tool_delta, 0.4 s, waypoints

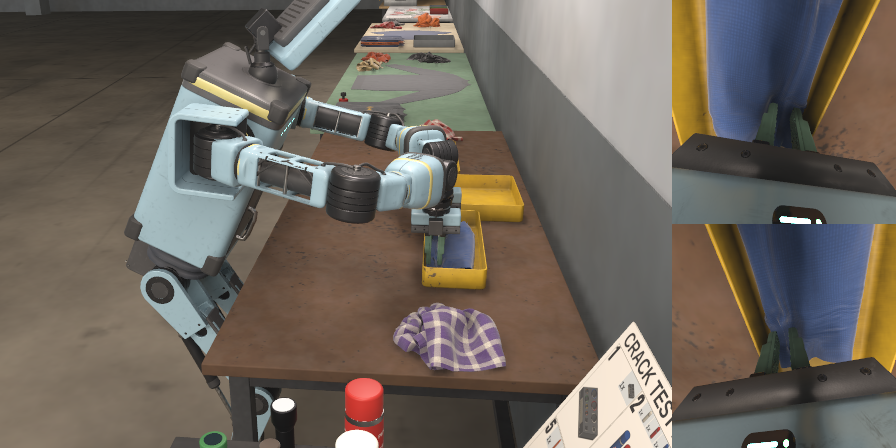R 220 682 1494, 0 100 0, 99 0 -12, 15. L 248 683 1647, 1 100 0, -99 1 13, 20. Base. Camera 701, -1 37 93, 100 1 0

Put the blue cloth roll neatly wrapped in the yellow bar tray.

R500508476500500500509 L499494475500500500508
